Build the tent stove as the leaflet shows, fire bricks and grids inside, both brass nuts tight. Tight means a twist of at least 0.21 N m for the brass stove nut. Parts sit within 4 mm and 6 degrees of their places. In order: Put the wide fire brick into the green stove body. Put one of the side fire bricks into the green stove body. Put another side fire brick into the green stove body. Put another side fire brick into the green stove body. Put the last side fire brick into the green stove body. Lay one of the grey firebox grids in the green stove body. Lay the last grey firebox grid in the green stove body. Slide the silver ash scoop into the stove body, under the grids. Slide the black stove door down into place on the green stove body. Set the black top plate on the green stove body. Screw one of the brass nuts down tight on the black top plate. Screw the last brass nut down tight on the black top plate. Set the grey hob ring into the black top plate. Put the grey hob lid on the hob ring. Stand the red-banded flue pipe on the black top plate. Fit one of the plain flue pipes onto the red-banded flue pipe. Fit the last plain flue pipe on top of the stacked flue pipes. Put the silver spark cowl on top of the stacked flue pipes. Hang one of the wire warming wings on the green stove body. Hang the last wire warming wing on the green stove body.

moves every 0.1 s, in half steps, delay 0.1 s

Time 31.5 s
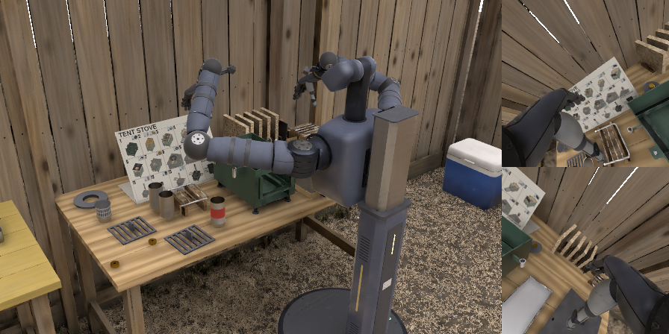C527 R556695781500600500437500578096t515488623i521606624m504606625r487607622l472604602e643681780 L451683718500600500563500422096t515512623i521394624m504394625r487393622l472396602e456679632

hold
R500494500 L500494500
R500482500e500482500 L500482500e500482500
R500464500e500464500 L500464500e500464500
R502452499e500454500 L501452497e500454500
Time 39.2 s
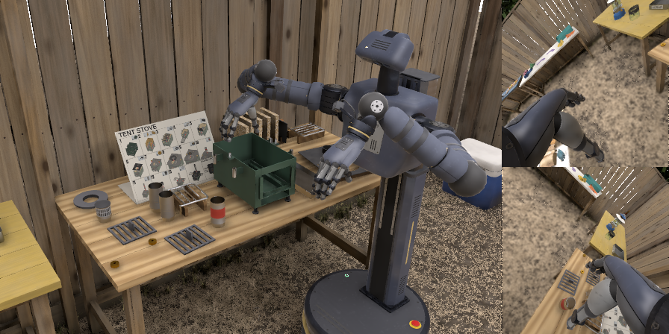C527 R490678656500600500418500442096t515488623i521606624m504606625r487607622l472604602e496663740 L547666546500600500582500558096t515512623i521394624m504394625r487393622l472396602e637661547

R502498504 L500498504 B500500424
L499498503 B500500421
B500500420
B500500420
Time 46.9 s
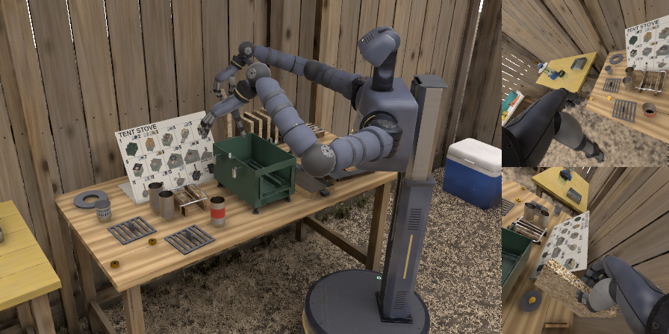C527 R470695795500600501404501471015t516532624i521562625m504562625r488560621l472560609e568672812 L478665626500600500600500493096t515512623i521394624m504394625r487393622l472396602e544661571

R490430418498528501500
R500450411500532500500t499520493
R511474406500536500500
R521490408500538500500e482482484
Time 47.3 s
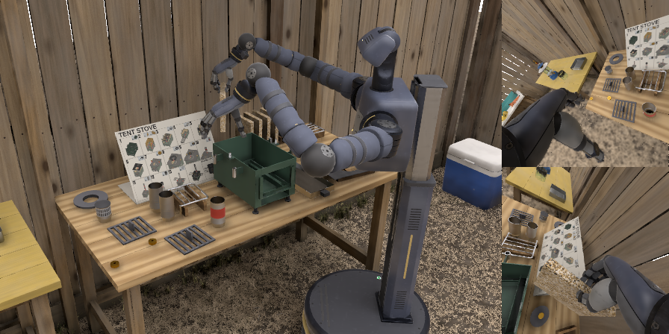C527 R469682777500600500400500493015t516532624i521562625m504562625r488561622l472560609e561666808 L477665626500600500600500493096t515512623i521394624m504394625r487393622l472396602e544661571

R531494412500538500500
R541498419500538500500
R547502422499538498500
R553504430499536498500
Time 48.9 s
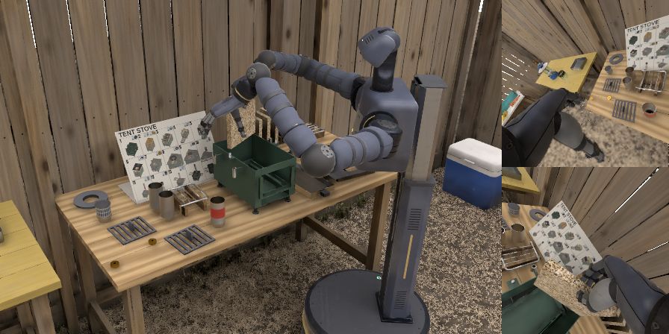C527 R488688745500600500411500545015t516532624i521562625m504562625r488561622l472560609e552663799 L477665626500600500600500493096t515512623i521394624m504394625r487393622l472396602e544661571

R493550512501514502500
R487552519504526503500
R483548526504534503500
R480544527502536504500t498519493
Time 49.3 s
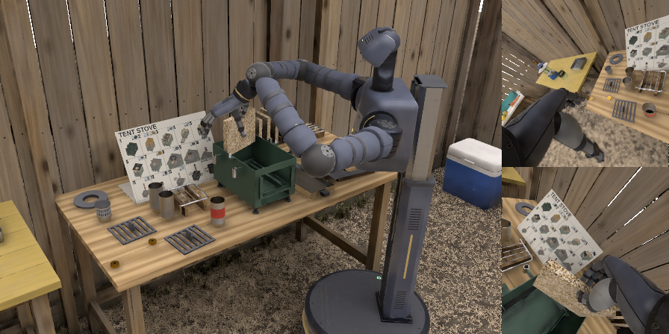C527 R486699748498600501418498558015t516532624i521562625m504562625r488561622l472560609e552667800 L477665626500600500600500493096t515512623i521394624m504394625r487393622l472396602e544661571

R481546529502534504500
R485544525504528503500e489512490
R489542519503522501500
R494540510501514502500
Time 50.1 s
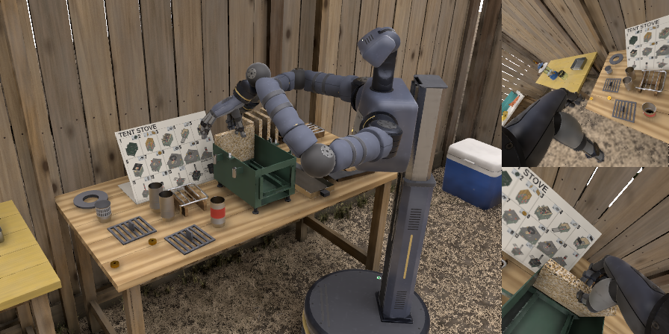C527 R481720755497600503437495578015t515532624i521562625m504562625r488561622l472560609e549676797 L477665626500600500600500493096t515512623i521394624m504394625r487393622l472396602e544661571

R505532496
R503518496
hold
hold
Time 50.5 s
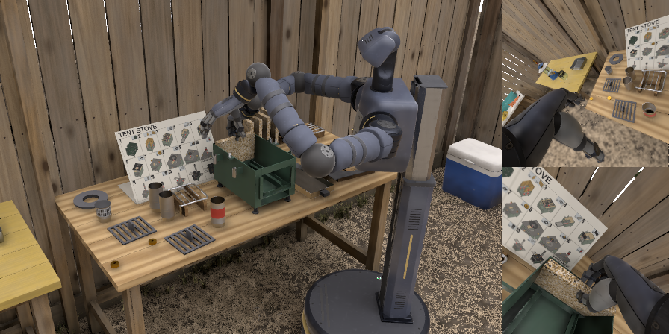C527 R482726754496600504437495577015t515532624i521562625m504562625r488561622l472560609e549680797 L477665626500600500600500493096t515512623i521394624m504394625r487393622l472396602e544661571

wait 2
R502498499t499509497i500494498m500498499r500498499
R504496498t500501500i500500501m500499500r500499500
Rt500499500i500502500m500502500r500502500l500502500
R502490499t500498500i500503500m500503500r500503500l500503500
R502474499t500494500i500506500m500507500r500509500l500509500
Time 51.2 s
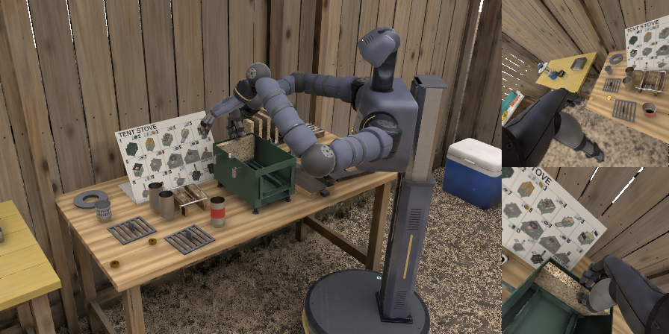C527 R482725754496600504437495577017t515531624i521563625m504563625r487562622l472561609e549680797 L478665626500600500600500493096t515512623i521394624m504394625r487393622l472396602e544661571

R495456503500498500500t500493500l500509500e498476501
R465452519500488500500i500504500m500504500l500508500e503472505
R436458537499476498500e503470505
R420464551499468498500
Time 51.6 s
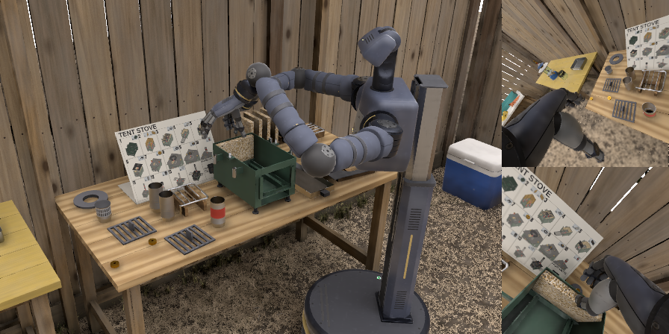C527 R477716756496600503432495573030t515524624i521569626m504569625r487570622l472571609e549676797 L478665625500600500600500493096t515512623i521394624m504394625r487393622l472396602e544661571

R413466559500466500500
R416466566500464500500
R427466570500462500500
R437464577500462500500
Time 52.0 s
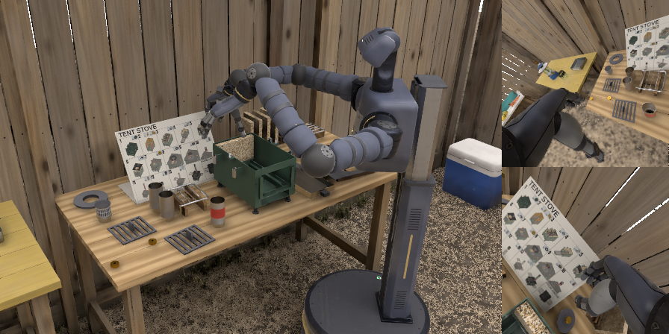C527 R459709769497600502416497554030t515524624i521570625m504569625r487570622l472572609e550672798 L477665626500600500600500493096t515512623i521394624m504394625r487393622l472396602e544661571

R446468578498462501500
R461474581498460501500
R478482584501460502500e510492511
R494490585501462502500
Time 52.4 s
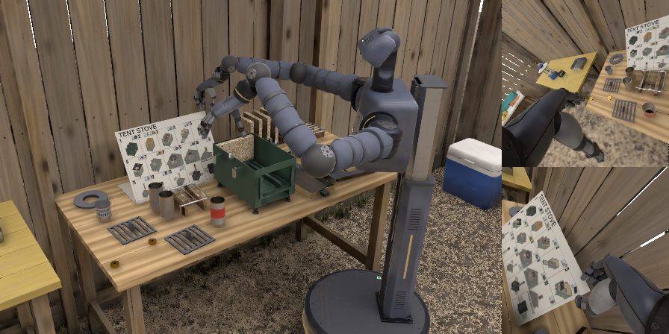C527 R449703786498600500404498527030t515524624i521570625m504570625r487570622l472572609e550670798 L477665625500600500600500493096t515512623i521394624m504394625r487393622l472396602e544661571

R506500583500462500500
R522520583500462500500
R533532579500462500500
R549544576502462499500
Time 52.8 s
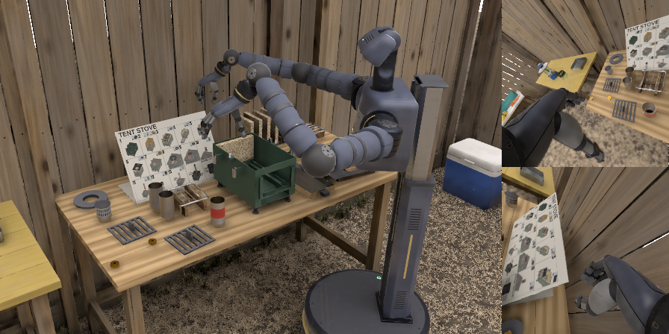C527 R451704803498600500400498499030t515524624i521570625m504569625r487570622l472572609e553671801 L478665625500600500600500493096t515512623i521394624m504394625r487393622l472396602e544661571

R560548571502462499500
R572550568502462499500
R578548562499462498500
R584548555499464498500
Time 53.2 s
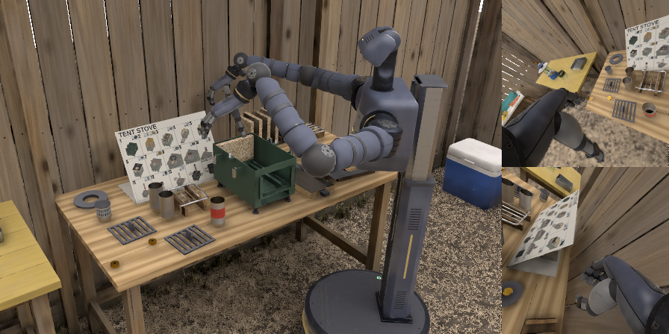C527 R465715819498600500404499471030t515524624i521570625m504569625r487570622l472572609e562677808 L478665626500600500600500493096t515512623i521394624m504394625r487393622l472396602e544661571

R588546549502466499500
R586542541502468499500e560508529
R581536535499472498500
R563528525499478498500
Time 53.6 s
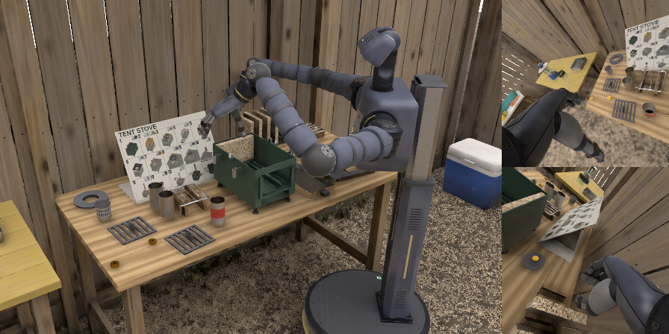C527 R483725829499600500414499449030t515524624i521570625m504569625r487570622l472572609e574681815 L478665626500600500600500493096t515512623i521394624m504394625r487393622l472396602e544661571

R543520517502486499500
R522510509502492499500
R508502503
hold
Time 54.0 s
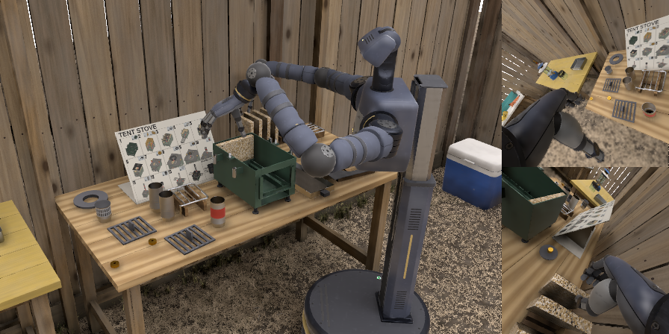C527 R491728833499600500419500441030t515524624i521570625m504569625r487570622l472572609e580681818 L478665626500600500600500493096t515512623i521394624m504394625r487393622l472396602e544661571

hold
R497520499499502498500
R497540499
R498546501
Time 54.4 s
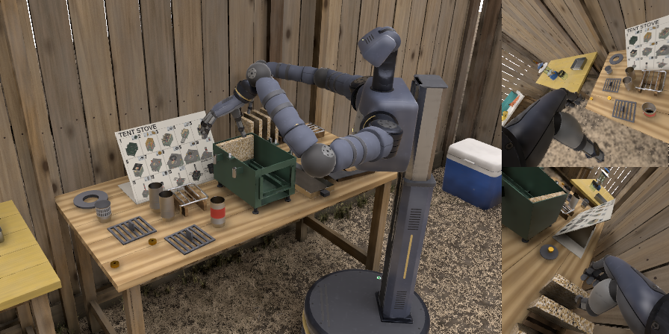C527 R491731832500600500419500441030t515524624i521570625m504569625r487570622l472572609e580682817 L478665625500600500600500493096t515512623i521394624m504394625r487393622l472396602e544661571

R500538500
R502520499
hold
R500498500
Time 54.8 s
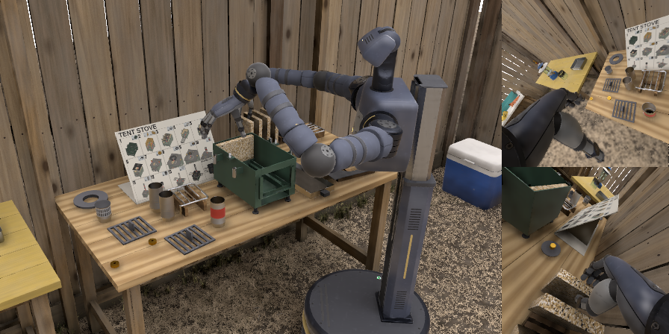C527 R491737832500600500419500441030t515524624i521570625m504569625r487570622l472572609e579685817 L478665626500600500600500493096t515512623i521394624m504394625r487393622l472396602e544661571

R500500500
Rt500503500i500495500m500496500r500496500l500496500
Rt500510500m500490500r500495500l500495500
Ri500494500m500496500r500495500l500495500
Rt500503500i500494500m500495500r500495500l500495500
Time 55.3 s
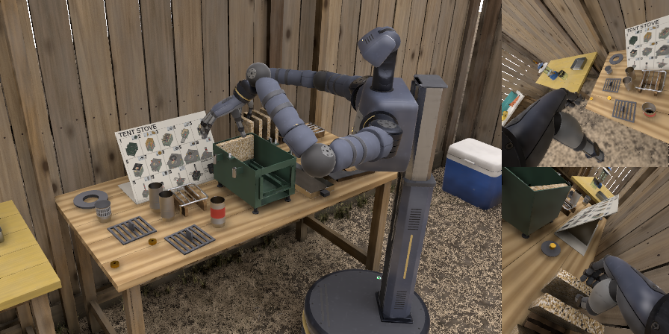C527 R491737832500600500419500441023t515527624i521566626m504565625r487567622l472569609e579685817 L478665626500600500600500493096t515512623i521394624m504394625r487393622l472396602e544661571

Rt500503499i499497499m500498499r500493500l500493500
Rt502517494i499491497m500493498
R500496500t504530487i499486494m501492496r500495498
R500480500t504531487r501495498
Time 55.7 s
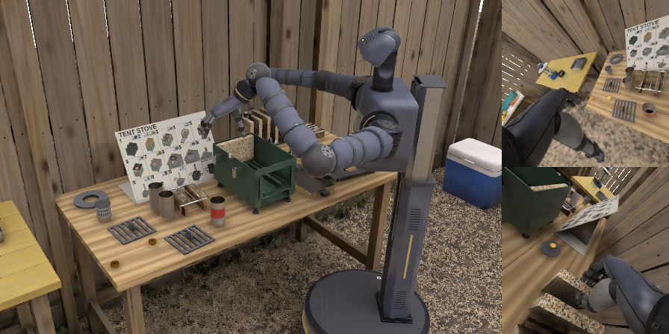C527 R491737832500600500419500441016t515531624i521562625m504562625r487561622l472562609e579685817 L478665626500600500600500493096t515512623i521394624m504394625r487393622l472396602e544661571

R498458496i499485494m501491496l500498500
R491434480t503528488
R483420459t502527489i500486495m500491497
R475416439t501525490m500492497r500496499
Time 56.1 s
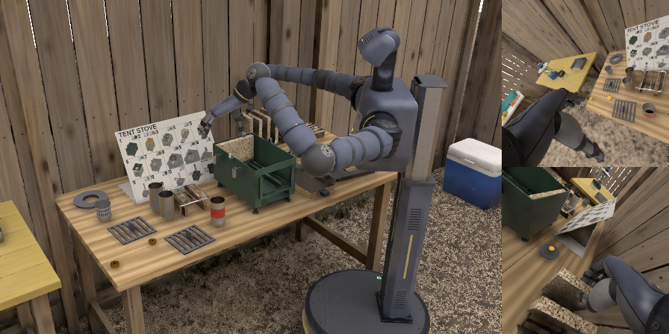C527 R490730831501600500419500441014t516533623i520562625m505562625r488561622l472559609e580683817 L477665626500600500600500493096t515512623i521394624m504394625r487393622l472396602e544661571

R470422428t500523491
R467426421t500522492i499487496r500497499e480478494
R467428421t499521492i499488496m500493497e472476491
R471426421t499520493m500494498e473480489
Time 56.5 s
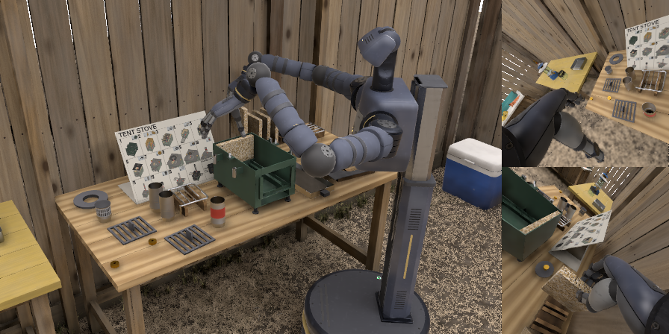C527 R484713816500600500419500441014t517533624i521563625m504561625r487560622l472559609e577678817 L477665626500600500600500493096t515512623i521394624m504394625r487393622l472396602e544661571

R473424420498498501500t499519494i500489497e469478486
R478424420t498518494
R481426418t498517494
R483432413t498516494i500491497m500495498r500498499
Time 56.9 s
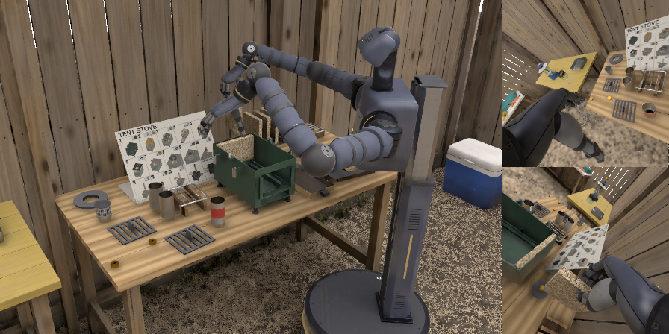C527 R478698799500600499419500441015t517532624i521563625m504561625r487560622l472559609e571673814 L477665626500600500600500493096t515512623i521394624m504394625r487393622l472396602e544661571

R487438407t498515495
R493454401500498500500i500492497
R497468395e476484483
R500482392
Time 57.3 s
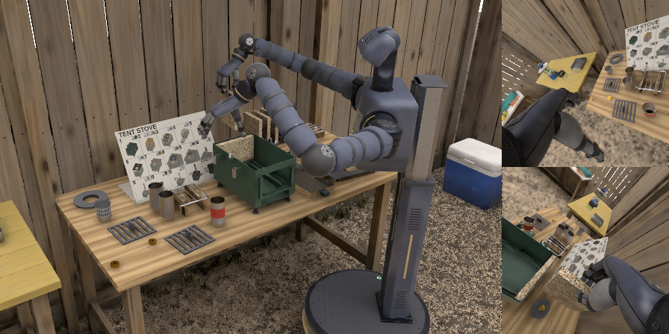C527 R475685779500600500420500440015t516532624i521562625m504561625r487560622l472559609e563669809 L477665626500600500600500493096t515512623i521394624m504394625r487393622l472396602e544661571

R503490390t498517494
R505496389500498500500i499491498
R507496388t498518494
R512496390i499491497e469492473
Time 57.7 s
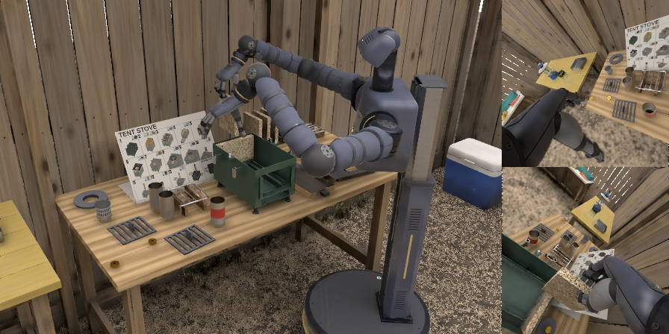C527 R476683756500600500420500440015t516532624i521562625m504561625r487560622l472559609e557668805 L478665626500600500600500493096t515512623i521394624m504394625r487393622l472396602e544661571

R519498391e472490473
R529500393498498501500t498516495e471492472
R537502396e474494473
R545504399e476494474
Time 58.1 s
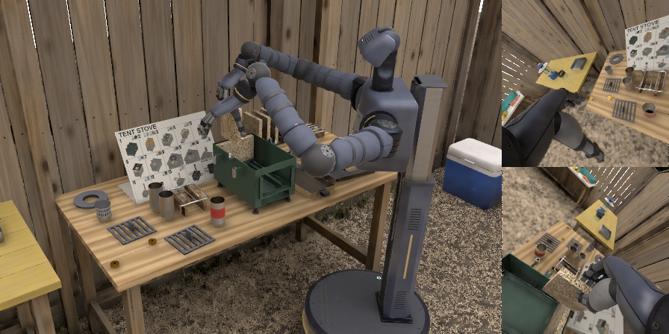C527 R480683732500600500421500439015t515532624i521562625m503561625r487560622l472559609e551666799 L477665626500600500600500493096t515512623i521394624m504394625r487393622l472396602e544661571

R549506402500498500500e475490470
R550508410
R548508420
R540506439
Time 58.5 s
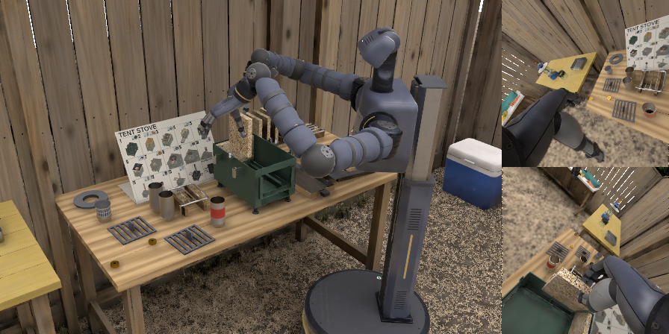C527 R490685711500600500421500438015t515532624i521562625m503561625r487560622l472559609e545664792 L477665625500600500600500493096t515512623i521394624m504394625r487393622l472396602e544662571

R527504459
R515500480
hold
hold
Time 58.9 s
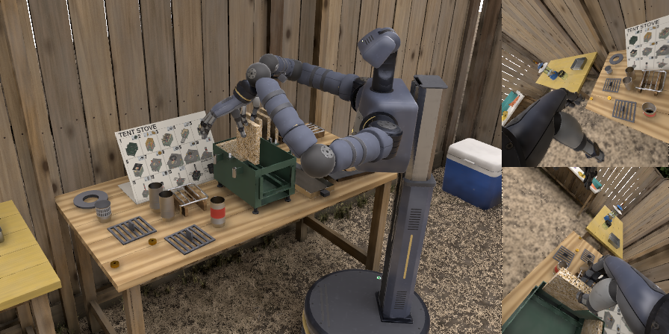C527 R496686701500600500421500438015t515531624i521562625m503561625r487560622l472559609e542664788 L477665625500600500600500493096t515512623i521394624m504394625r487393622l472396602e544662571

hold
R501512502502498499500
R501530502502496499500t498517494i500493498
R500546500
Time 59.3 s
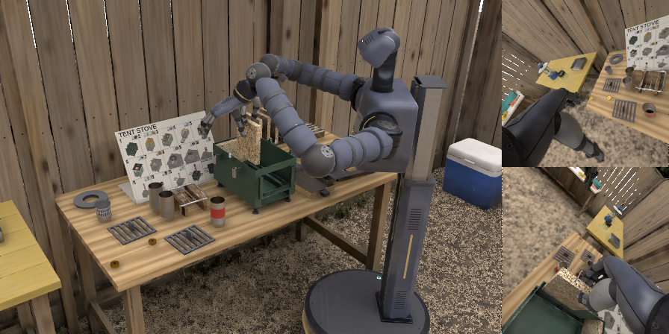C527 R496687701500600500422500438015t515531624i521562625m503561625r487560622l472559609e542664788 L478665626500600500600500493096t515512623i521394624m504394625r487393622l472396602e544662571

R499556498498500501500
R499568494497500504500
R500574491495500504500
R499568494495500504500
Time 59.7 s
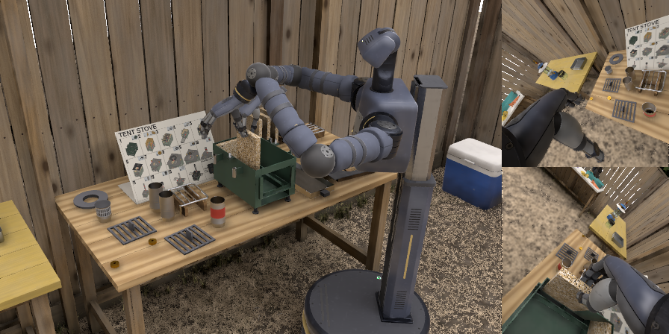C527 R496699701499600499422499437015t515532624i521562625m503561625r487561622l472559609e543671790 L477665626500600500600500493096t515512623i521394624m504394625r487393622l472396602e544662571

R499560498e509530509
R502554499498500501500e508522507
R504552498498500501500
R502546499
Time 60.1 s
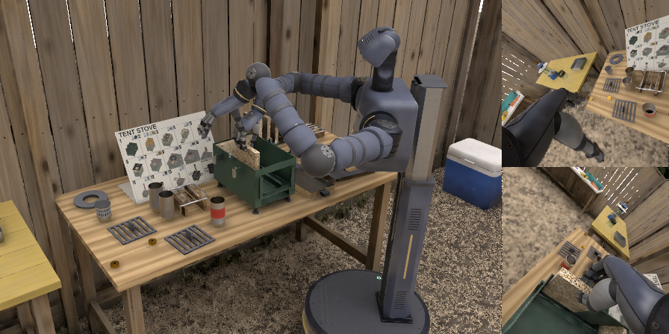C527 R496713700498600497423496437015t515532624i521562625m503561625r487561622l472559609e545679791 L477665626500600500600500493096t515512623i521394624m504394625r487393622l472396602e544661571

R501540502501500502500
R504536503503500501500
R505532502503500501500
R503518501
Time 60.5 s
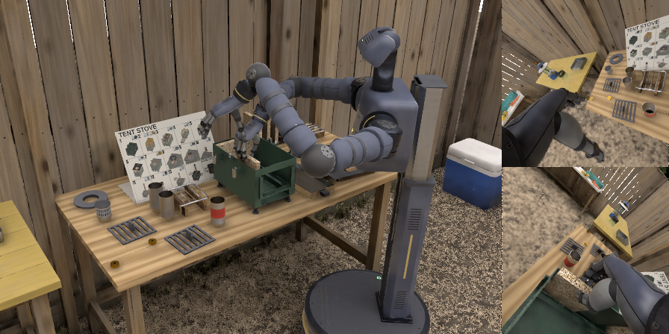C527 R496723700497600497423496437015t515532624i521562625m503562625r487561622l472559609e546684792 L477665625500600500600500493096t515512623i521394624m504394625r487393622l472396602e544661571

hold
hold
R502500499t499509498i500496499m500497499r500499500
R503498501t500499500i500499500m500499500r500500501
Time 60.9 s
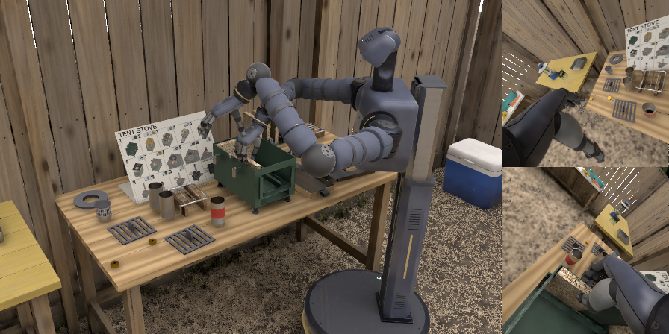C527 R497726700497600498423496437015t515532624i521562625m503561625r487561622l472559609e546685792 L478665625500600500600500493096t515512623i521394624m504394625r487393622l472396602e544661571

Rt500499500i500502500m500502500r500502500l500502500
R503492501t500498500i500503500m500503500r500503499l500503500
R503474501t500497500i500504500m500505500r500505499l500505500
R502460508t500494500i500506500m500507500r500508500l500509500
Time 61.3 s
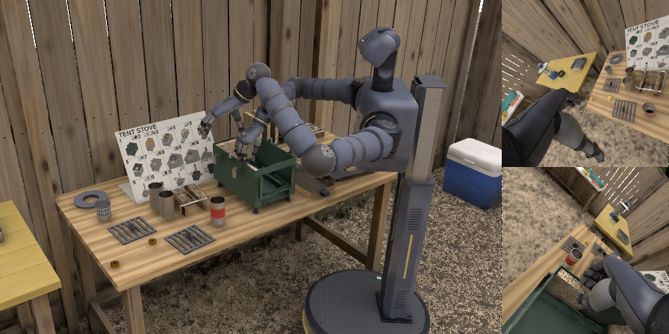C527 R497724700497600498423496437019t515529624i521564625m503564625r487563621l472561609e546685792 L478665625500600500600500493096t515512623i521394624m504394625r487393622l472396602e544661571

R501464539l500509500
R502478574502502499500l500508500
R504492598m501501500e561488564
R505500604e571490566
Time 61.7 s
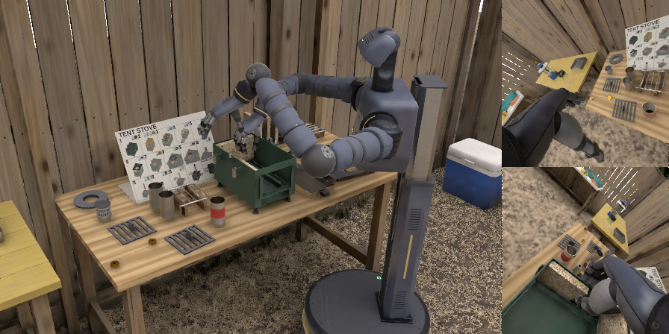C527 R497718711497600499422497437030t515524624i521569625m503570625r487570622l472571609e550681798 L478665625500600500600500493096t515512623i521394624m504394625r487393622l472396602e544661571

R504502607499502498500e576490562
R504502607
R504502607
R504504607502500499500
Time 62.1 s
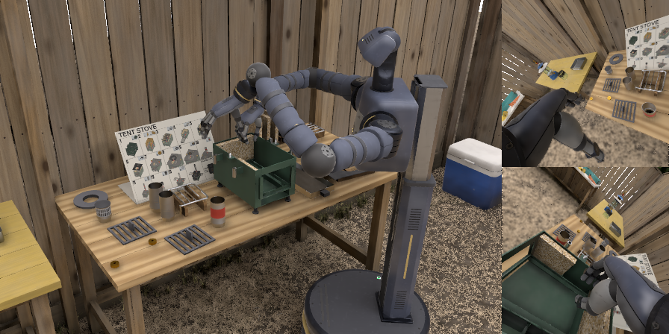C527 R498718734497600498422497438031t515524624i521570625m504570625r487570622l472573609e566679811 L478665625500600500600500493096t515512623i521394624m504394625r487393622l472396602e544661571

R502504607
R502502607501502497500
R504502607
R504502607
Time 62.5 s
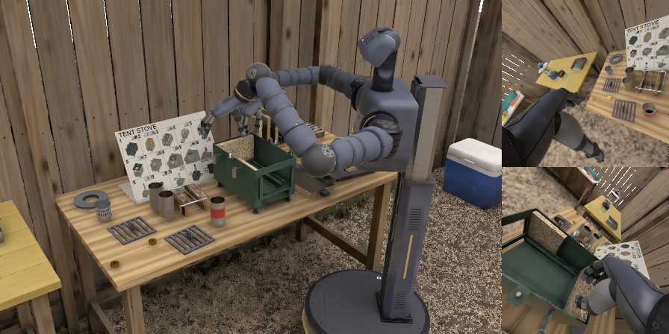C527 R499719757498600499421498439031t515524624i521570625m504570625r487570622l472573609e581678818 L478665626500600500600500493096t515512623i521394624m504394625r487393622l472396602e544661571

R504506607502502499500
R504506607
R503508605
R503510605
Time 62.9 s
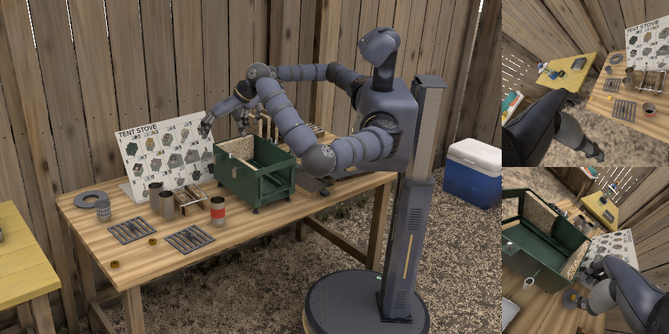C527 R499720780499600499420499440031t515524624i521570625m504570625r487570622l472573609e592677822 L478665626500600500600500493096t515512623i521394624m504394625r487393622l472396602e544661571

R504512607502502499500
R504512607e515492504
R503516605
R503516605
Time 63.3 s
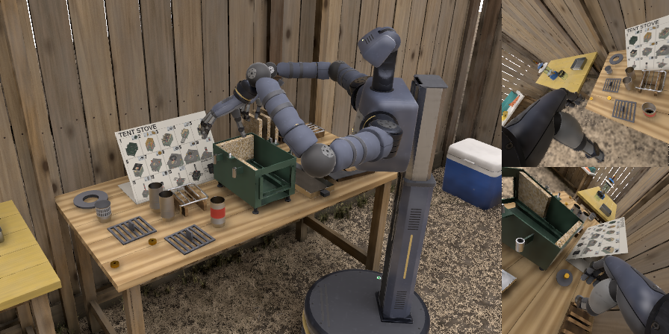C527 R500723803499600500420499440031t515524624i521570625m504570625r487570622l472573609e596676823 L478665626500600500600500493096t515512623i521394624m504394625r487393622l472396602e544661571

R505518604501502497500
R503516605
R502514598
R504514587
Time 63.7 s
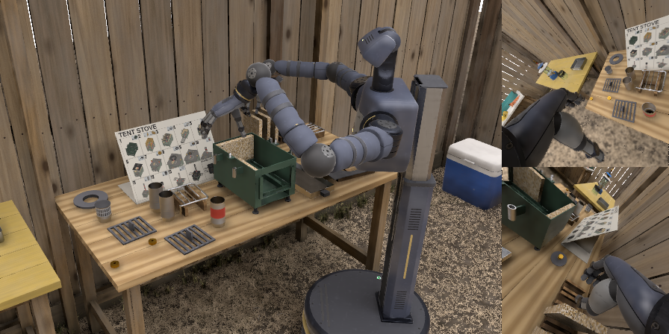C527 R501726826500600499419500441031t515524624i521570625m504570625r487570622l472573609e594677822 L478665626500600500600500493096t515512623i521394624m504394625r487393622l472396602e544661571

R503510567
R503506547502502499500
R500502524
hold
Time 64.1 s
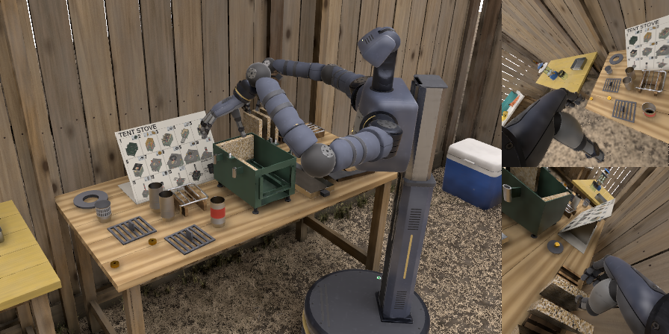C527 R501729839500600500419500442031t515524624i521570625m504570625r487570622l472573609e588679821 L478665626500600500600500493096t515512623i521394624m504394625r487393622l472396602e544661571

R500500500
hold
R500502500
R501518502
R501534502
